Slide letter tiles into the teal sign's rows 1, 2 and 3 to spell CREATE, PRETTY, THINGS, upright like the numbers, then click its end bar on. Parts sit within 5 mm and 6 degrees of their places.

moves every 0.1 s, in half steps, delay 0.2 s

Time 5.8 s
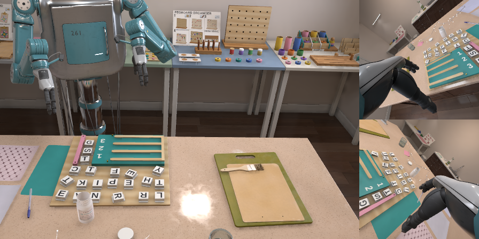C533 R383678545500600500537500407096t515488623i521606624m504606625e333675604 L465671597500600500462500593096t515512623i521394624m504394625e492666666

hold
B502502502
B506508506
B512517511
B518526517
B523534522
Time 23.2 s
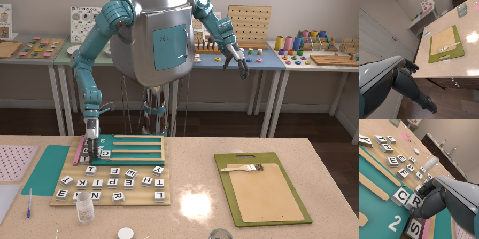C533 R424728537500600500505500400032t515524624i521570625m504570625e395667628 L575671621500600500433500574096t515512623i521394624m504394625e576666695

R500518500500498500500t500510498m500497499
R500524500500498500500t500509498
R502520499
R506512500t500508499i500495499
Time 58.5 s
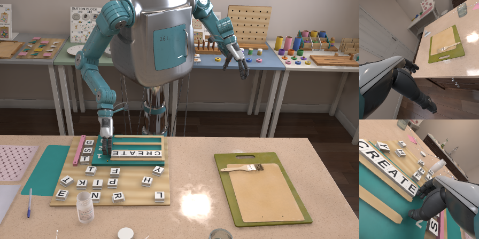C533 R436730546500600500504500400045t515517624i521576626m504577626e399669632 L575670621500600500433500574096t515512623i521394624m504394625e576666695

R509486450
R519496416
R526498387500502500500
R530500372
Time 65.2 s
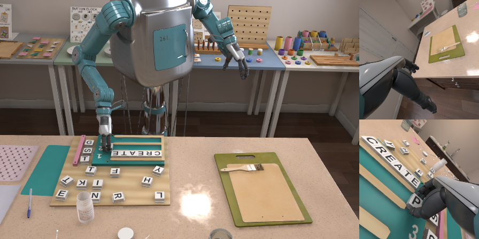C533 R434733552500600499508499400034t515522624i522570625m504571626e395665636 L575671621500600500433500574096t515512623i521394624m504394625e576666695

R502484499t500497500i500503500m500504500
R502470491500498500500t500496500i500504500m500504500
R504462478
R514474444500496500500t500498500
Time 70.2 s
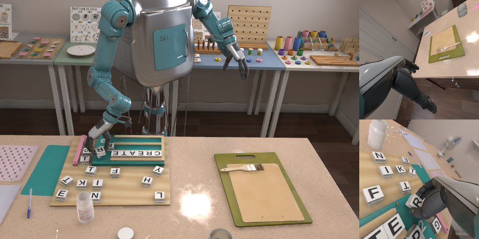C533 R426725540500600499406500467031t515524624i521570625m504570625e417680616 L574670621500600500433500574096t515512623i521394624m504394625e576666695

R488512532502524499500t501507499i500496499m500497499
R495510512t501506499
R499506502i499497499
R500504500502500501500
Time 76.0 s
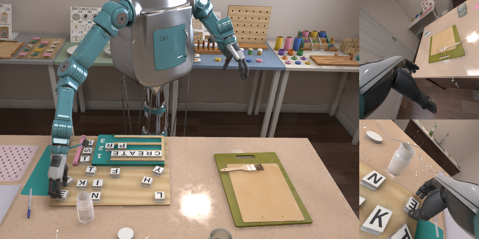C533 R404733482500600500488500401044t515518625i521577625m504576626e399657573 L575671621500600500433500574096t515512623i521394624m504394625e576666695

R500522500
R500512500
hold
Rt500499500
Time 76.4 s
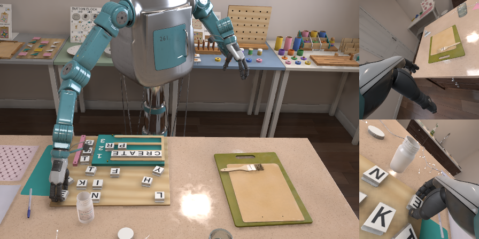C533 R404737482500600500488500401040t515520625i521574625m504575625e402658571 L575671621500600500433500574096t515512623i521394624m504394625e576666695

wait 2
R502500499t500505500i500495500m500495500
hold
Rt500502500i500499500m500498500
R502496499t501508498i500496499m500498499
R502484499t501516496i499491498m500495498
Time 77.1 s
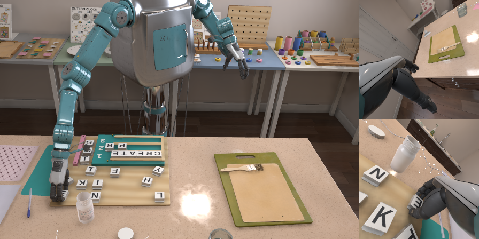C533 R404737482500600500488500401035t515522625i521571625m504572626e403658571 L575671621500600500433500574096t515512623i521394624m504394625e576666695

R500468500t502520495i499487497m500493498
R499456504500496500500t501518495
R501452510500486500500m501492497
R506462523500468500500t501517496i500489498m501492498
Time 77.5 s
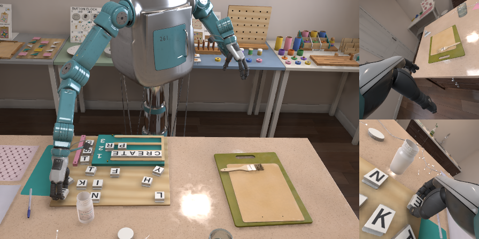C533 R404734482500600500488500401032t516524624i521570625m504572625e401657572 L575671621500600500433500574096t515512623i521394624m504394625e576666695

R512478536499448498500t501515497
R515492548501436498500t500515497i500490498m500493498
R514498552502430499500t500513497i500492498m500494498
R515500556500424500500t500511497i500494498m500495498
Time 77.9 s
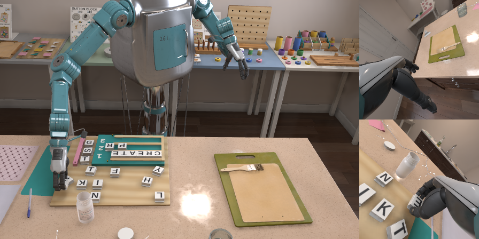C533 R406726488500600500516500401032t515524624i521570625m504571626e388649577 L575671621500600500433500574096t515512623i521394624m504394625e576666695

R517500556500420500500t500509498i499495499
R518500559499418498500m500496499
R518500559501416498500t501510498i500494499m500495499
R517502562502416499500t501512498i500493499
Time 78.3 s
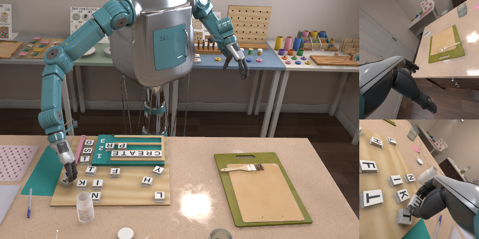C533 R409726499499600500566500424032t515523624i521570625m504572625e385648580 L575671621500600500433500574096t515512623i521394624m504394625e576666695

R519500561500416500500t501511498
R519502561502414499500
R519500561502414499500t500509498i500494498
R517500562502414499500t500508498m500496498
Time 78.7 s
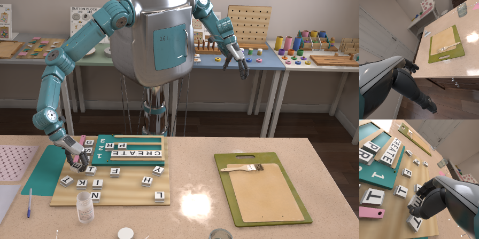C533 R413726512499600499597500476032t515524624i521570626m504572626e386649579 L575671621500600500433500574096t515512623i521394624m504394625e576666695

R517500562502416499500i500495499
R519500561502416499500
R519500561502414499500t501513498i500493499m500495499
R517500562500414500500t501514497i499491498e502488485
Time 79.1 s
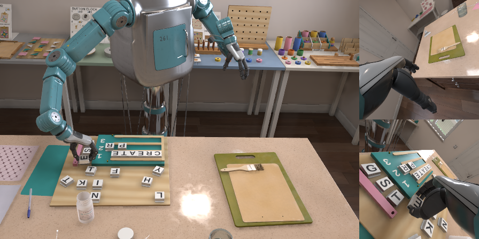C533 R417726525500600499593500536033t515523624i521570625m504571625e388648576 L575671621500600500432500574096t515512623i521394624m504394625e576666695

R517500562500416500500m500494498e499486488
R517502562502416501500
R519500561502416501500t500512497i500492498
R517500556500422500500t500511498
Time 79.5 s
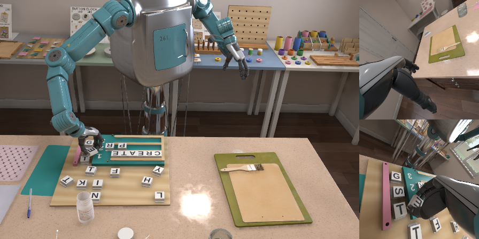C533 R420726538500600499554501584032t515524624i521570625m504571625e388645573 L575671621500600500433500574096t515512623i521394624m504394625e576666695

R515502550500432500500i500493499m500495499
R510506537502450499500
R506508521502472499500
R503508510502488499500t500510498i500494498
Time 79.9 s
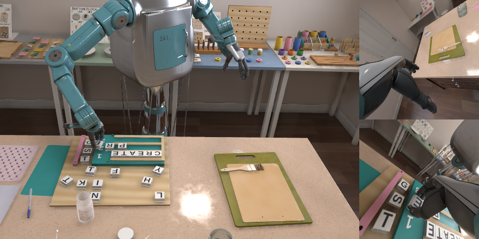C533 R423726549500600499508501600032t515523624i521570625m504571625e388645572 L575671621500600500432500574096t515512623i521394624m504394625e576666695

R501506504t500509498
R500502500500500500500t500508499i500495499m501496499
hold
R500500500t500510498
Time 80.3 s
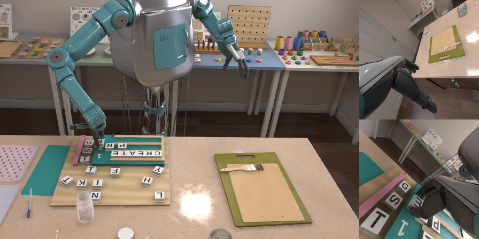C533 R424728552500600500494500600032t515523624i521570625m504571626e389646572 L575671621500600500433500574096t515512623i521394624m504394625e576666695

Rt500509498
Rt500508498
R502502499t500506499i500496499
R504508499
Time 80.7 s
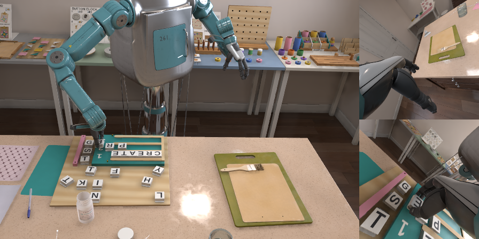C533 R424728552500600500494500600032t515523624i521570625m504572626e389646572 L575671621500600500433500574096t515512623i521394624m504394625e576666695

R503514497500498500500t500507499
R503520497t501508498i500496499
R506522498500498500500
R508516500
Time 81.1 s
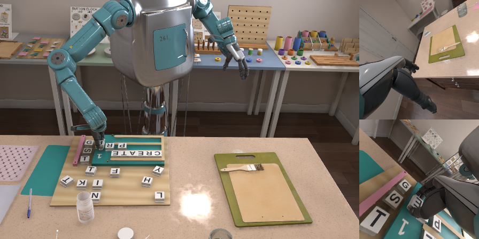C533 R424729551500600500494500600033t515523624i521570625m504571626e390647572 L575671621500600500432500574096t515512623i521394624m504394625e576666695

R515508500t500510498i500494499
R527502501t501512498i499493499m500495498
R538500502t501513498m500494498
R532500502i499493498
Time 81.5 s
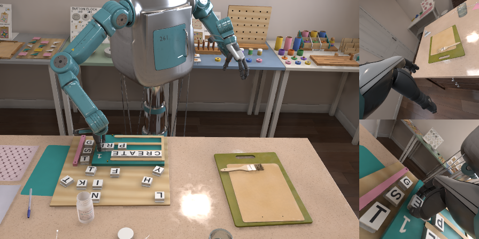C533 R427733551500600500493500600032t515523624i522570625m505571626e393651572 L574671621500600500433500574096t515512623i521394624m504394625e576666695

R521500501t501512498i500493498
Rt500510498i500494498m500495498
Rt500509498i500495499
Rt500508498i500496499
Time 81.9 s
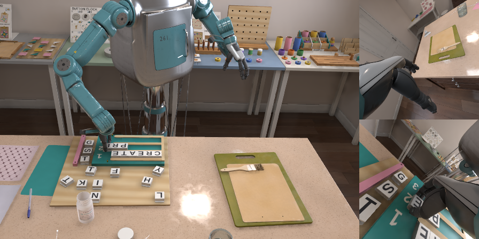C533 R433732552500600500493500600032t515523624i521570625m504571626e396653572 L575671621500600500432500574096t515512623i521394624m504394625e576666695

Rt500509498
R500500500i500495499m500496499
Rt500505500i500498500m500498500
R504500501t500499500i499500500m500501500
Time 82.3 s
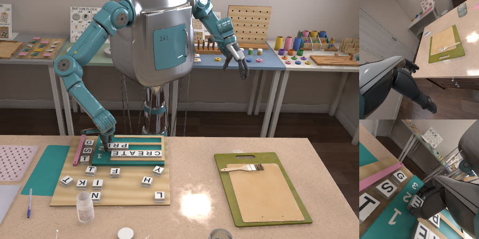C533 R433733552500600500493500600033t515523624i521570625m504571625e396653572 L575671621500600500433500574096t515512623i521394624m504394625e576666695

R506500500i500501500
R506500500t500498500i500502500m500502500
R504496501t500498500i500502500m500503500
R502488501t500497500i500503500m500504500
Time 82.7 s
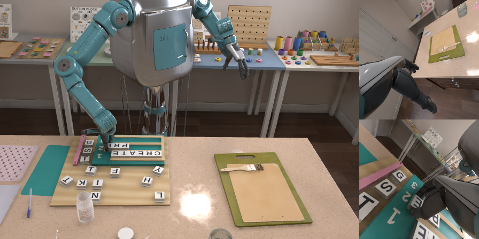C533 R434733552500600500493500600035t515521624i521571625m504572625e396653572 L575671621500600500433500574096t515512623i521394624m504394625e576666695

R499476498500502500500t500496500i500504500m500504500
R498464494500508500500
R495468483500524500500i500502500m500501500
R490484470500544500500
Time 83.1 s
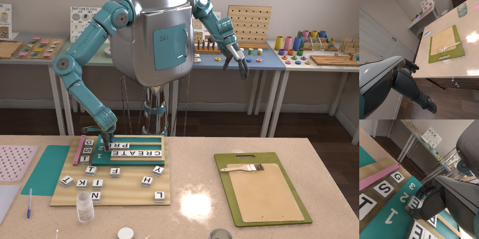C533 R434729551500600500494500600043t515518625i521575625m504577626e395652571 L575671621500600500433500574096t515512623i521394624m504394625e576666695

R484496457500560500500
R482500449500572500500
R481500443500580500500
R481500443500582500500
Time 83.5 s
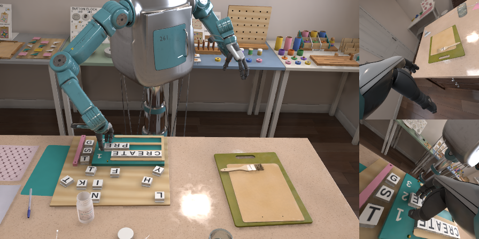C533 R432726544500600500529500596045t515517625i521576625m504577626e392649571 L575671621500600500433500574096t515512623i521394624m504394625e576666695

R481500443500582500500
R481500443498580501500
R483500443498580501500
R483504444498580501500
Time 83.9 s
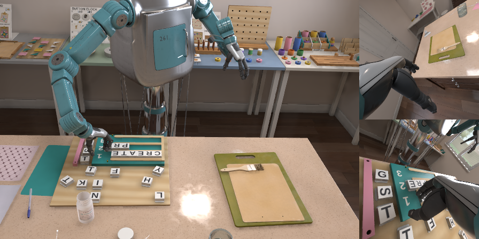C533 R428726532500600501578500562045t515517625i521576625m504577626e391649574 L575671621500600500433500574096t515512623i521394624m504394625e576666695

R482510447498576501500
R483516453498566501500
R489522466499548498500
R495524481500528500500
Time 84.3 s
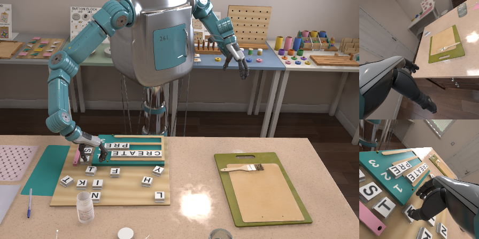C533 R424727519500600500600500505045t515517625i521576625m504577626e389652578 L574671621500600500433500574096t515512623i521394624m504394625e576666695

R498518492498512501500
R499510496
R500506500
hold
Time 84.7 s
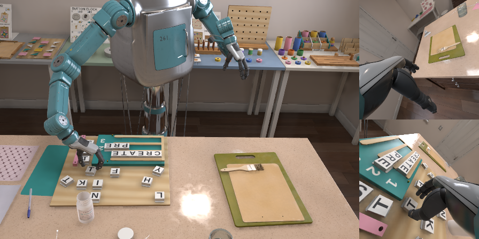C533 R423731517500600500600500492045t515517625i521576625m504577626e391654579 L575671621500600500433500574096t515512623i521394624m504394625e576666695

hold
R500502500t500501500m500499500
R499512502t500504500i500498500
R499524504t501508499i500496499m500497499
R499528504t500501500i500499500m500499500
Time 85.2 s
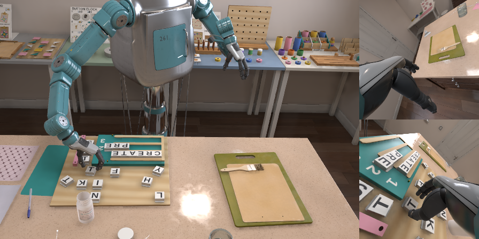C533 R423731517500600500600500492045t515517625i521576625m504577626e391654579 L575671621500600500433500574096t515512623i521394624m504394625e576666695

R500522500t500498500
R500514500
hold
hold
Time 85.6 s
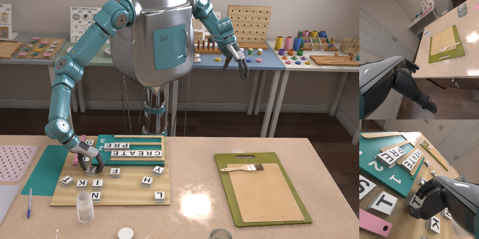C533 R423736517500600500600500492039t515520624i521575625m504575625e394657578 L575671621500600500433500574096t515512623i521394624m504394625e576666695

hold
R499500498t500505500i500495500m500495500
R499500496
R499498496i500495500m500495500
R499496498t501507499i500496499m500498499
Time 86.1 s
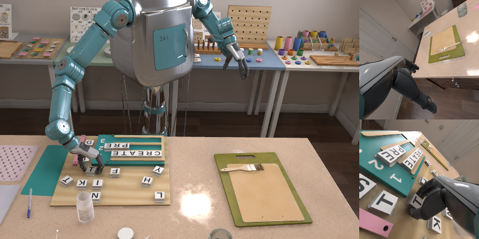C533 R423737517500600500600500492035t515522624i521571625m504572626e395657578 L575671621500600500433500574096t515512623i521394624m504394625e576666695

R500484500t501517496i500491498m500495498
R500470500t502521494i499488497m500494498
R499456502500504500500t501517495i499489497m500495498
R499452504500514500500t501516496m500494498
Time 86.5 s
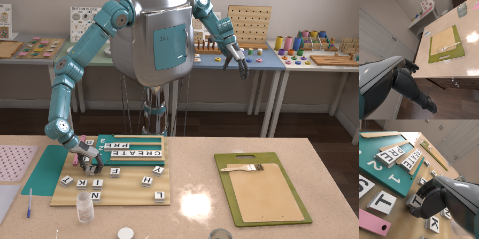C533 R422735517500600500600500492031t515524624i521570625m504571625e394656578 L575671621500600500433500574096t515512623i521394624m504394625e576666695

R499462513500532500500t501514497i500490498m500494499e451476542
R499478521502552499500t501513497m500495499
R500492529502568499500t501513497i500491498
R498498532500578500500t501512498i500492499
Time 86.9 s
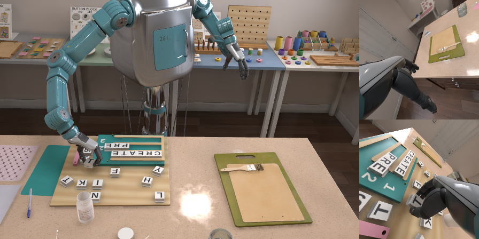C533 R422726519499600500596501470031t515524624i521570625m504570625e383651587 L575671621500600500432500574096t515512623i521394624m504394625e576666695

R499500533499582498500t500510498i500493499m500496499e477502583
R501500533499582498500t500509498i500494499m500497499e502530593
R500500531499582498500t500508499i500495499e536564604
R500498529498584501500t500506499i500496499m500498499e571586609
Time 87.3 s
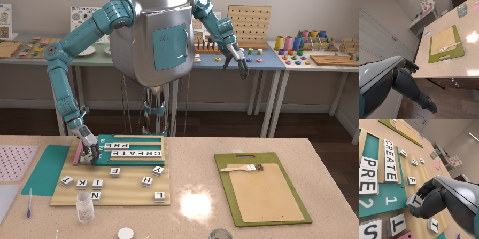C533 R422726525500600501569501428031t515524624i521570626m504570625e378650599 L574670621500600500433500574096t515512623i521394624m504394625e576666695

R498500530498586501500e600592604
R498500532500586500500t501505499i500497499e609578583
R499502533502586501500e587550555
R501504533502584501500t501506499e562530531
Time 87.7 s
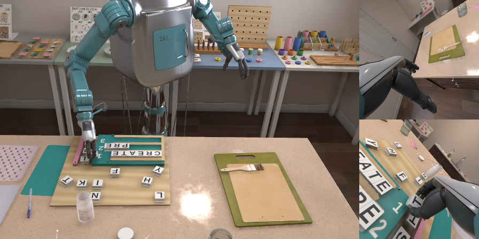C533 R422725533501600500508500400032t515523624i521570625m504570625e396669625 L575671621500600500432500574096t515512623i521394624m504394625e576666695

R501504533501584502500t500509498i499495499e543520513
R499502533501584502500t500510498m501497500e530518496
R501502533500586500500i500494499e521516480
R500502531502586499500t501510498e515514465
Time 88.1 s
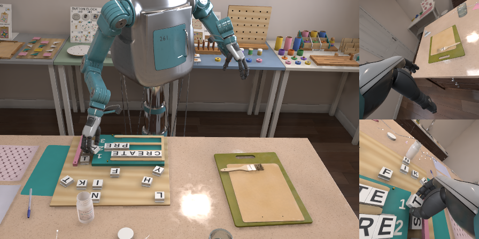C533 R421725540500600499449500414032t515524624i521570625m504571625e406674630 L575671621500600500432500574096t515512623i521394624m504394625e576666695

R498502532502584501500e510512454
R498502532502582501500t501509498e507510448
R500504529502576501500t501508499i499495499e515512455
R500506525504566501500e535516470
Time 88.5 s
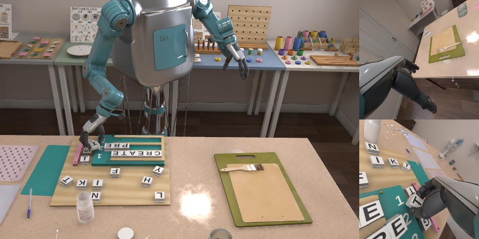C533 R421725546501600499412500453031t515524624i521570625m505571626e409676624 L575671621500600500433500574096t515512623i521394624m504394625e576666695

R501508518504544501500t501507499e535514484
R501510510502524499500i500496499m500498499
R499510504502510499500t500506499
Rt500505499i500497499
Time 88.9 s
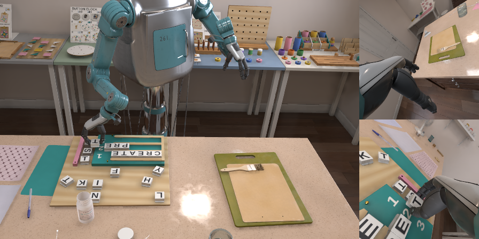C533 R421727550500600499400500491032t515524624i521570625m505570626e414679619 L575671621500600500433500574096t515512623i521394624m504394625e576666695

R500504500
Rt500506499
Rt501508498i500495499m500497499
Rt501509498i500494499
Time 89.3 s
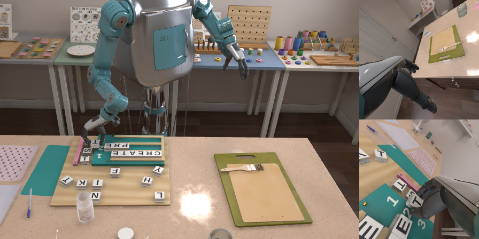C533 R421728550500600500400500494032t515523624i521570625m505571625e415679618 L575671621500600500433500574096t515512623i521394624m504394625e576666695

Rt501510498
R500502500t501511498i500493499m500496499
R501508502
R501516504
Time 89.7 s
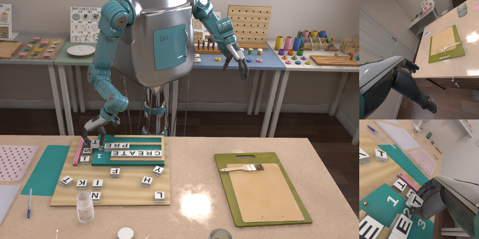C533 R421728550500600500400500494031t515524624i521570625m505570625e415679618 L575671621500600500433500574096t515512623i521394624m504394625e576666695

R501524504t500510498i499494499
R502524501500502500500t500509498m500497499
R509514502t500508499i500495499
R521506501i500495499
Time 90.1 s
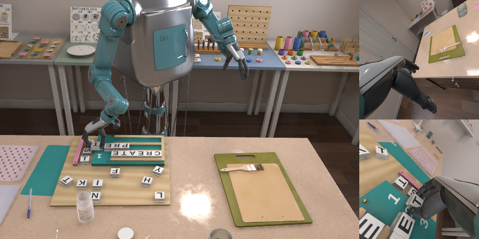C533 R421732551500600500400500494031t515524624i521570625m504570625e416679619 L575671621500600500433500574096t515512623i521394624m504394625e576666695

R535502501t501507499
R546502502i500496499m500498500
R551502503t501506499
R544502503t500505499i500497500
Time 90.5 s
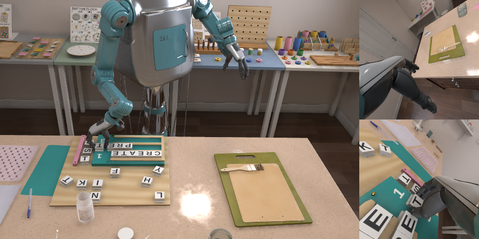C533 R426733551500600500400500495032t515524625i521570625m504570625e419680618 L574671621500600500433500574096t515512623i521394624m504394625e576666695

R532500502
R517500502t500504499
Rm500498499
R502502499t500503499i500498499
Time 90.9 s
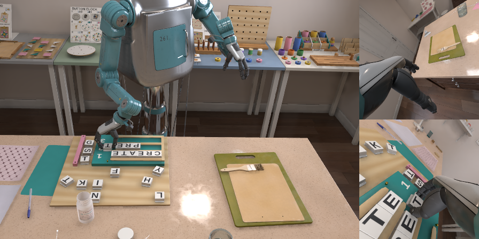C533 R434733552500600500400500495032t515524625i521571626m504571626e425682617 L575671621500600500433500574096t515512623i521394624m504394625e576666695

hold
Rt500505499i500496499
Rt500509499i499494499m500497500
Rt501511498i499493498m500496499
R502500499t500504499i500497499m500498499
R504500499t500499500i501501500m500501500
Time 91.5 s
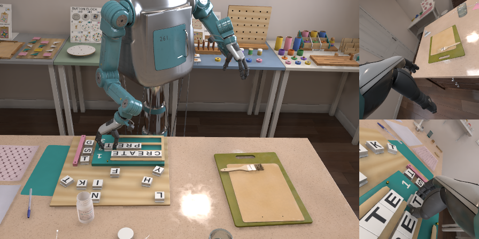C533 R435733552500600500400500495032t515524624i521570625m504571625e425682617 L575671621500600500433500574096t515512623i521394624m504394625e576666695

R506500500t500498500i501502500
R506500500t500498500i500502500m500502500
R504494501t500497500i500503500m500503500
R500486500t500496500i500504500m500504500e493498496
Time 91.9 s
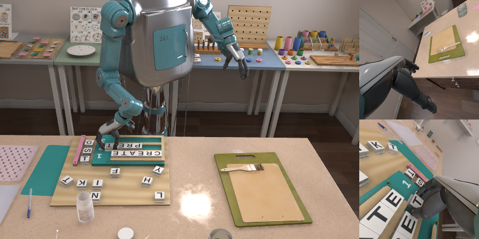C533 R435733552500600500400500495034t515522624i522572625m504572625e426682617 L575671621500600500432500574096t515512623i521394624m504394625e576666695

R497474497500498500500t500496500m500504500
R491464490500494500500
R479470468500484500500
R462484444501472502500i499501500
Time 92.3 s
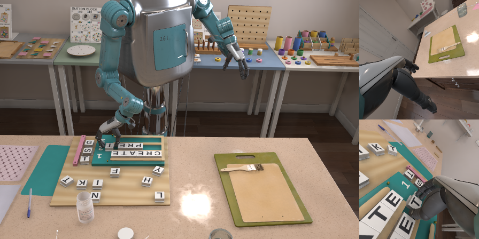C533 R436729551500600500400500494043t515518624i522576625m504576625e424682616 L574670621500600500433500574096t515512623i521394624m504394625e576666695

R448496421500460500500t500499500
R438498407500452500500e429474453
R434498400500450500500e424468450
R433500398500448500500e429464453
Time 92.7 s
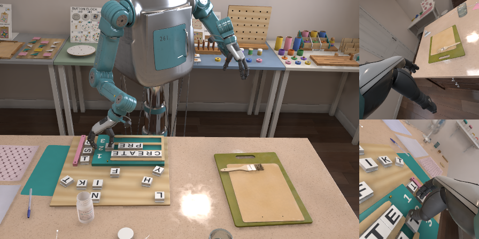C533 R429726541500600500403500476044t515517624i521577625m504577625e417680610 L575671621500600500433500574096t515512623i521394624m504394625e576666695

R433500398498448499500e436460455
R432502400498448499500e442456453
R438508407498452499500e455458454
R445516417498458501500e467464455
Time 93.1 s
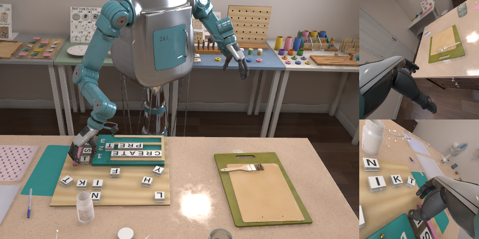C533 R413726517500600501421500438045t515517624i521577625m504577625e400670597 L575670621500600500433500574096t515512623i521394624m504394625e576666695

R461522440498470501500
R479522466499482498500
R490518486499492498500
R497512497
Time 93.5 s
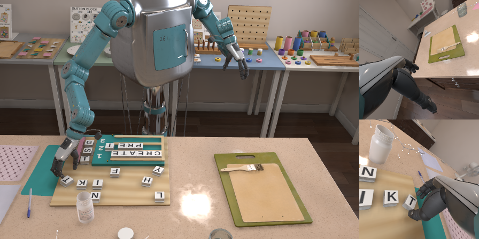C533 R404729502499600500439500420045t515517624i521577625m504577625e396665590 L574671621500600500432500574096t515512623i521394624m504394625e576666695

R500504500498500501500
hold
hold
R498514501t500501500m500499500
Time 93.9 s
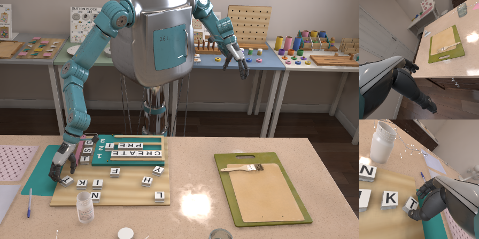C533 R402731500500600500442500418045t515517624i521577625m504577625e396665589 L575671621500600500433500574096t515512623i521394624m504394625e576666695

R498526501t500503500i500499500
R500528500t501508499i500496499m500497499
R502522499t500502500i500499500m500499500
R500514500t500498500
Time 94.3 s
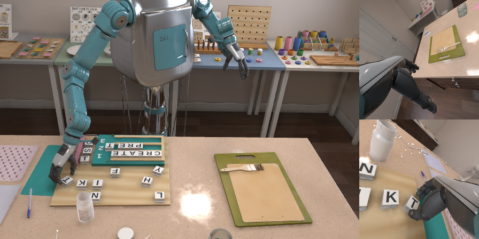C533 R402735501500600500442500418043t515519624i521576625m504576625e398666589 L574671621500600500433500574096t515512623i521394624m504394625e576666695

R500504500i500501501
hold
hold
hold
